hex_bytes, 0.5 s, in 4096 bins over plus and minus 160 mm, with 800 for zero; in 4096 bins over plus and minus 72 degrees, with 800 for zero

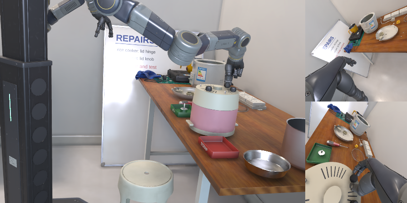R 362 250 1259, -1 100 -1, 29 1 96, 29, tips 16 25 124, 24 69 125, 6 68 125, -10 43 57, -22 41 51. L -264 112 1633, 0 100 0, -55 0 -83, 96, tips 15 12 123, 23 -106 124, 6 -106 125, -10 -40 66, -21 -39 60. Base. Camera 460, 2 28 96, 100 -9 0

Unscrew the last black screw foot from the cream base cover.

8168107F2805807DCEAB17F480B8008008008008008008008027EF8408017F98317FB803800800800800000800800800800800800800800800800800800800800800800800800
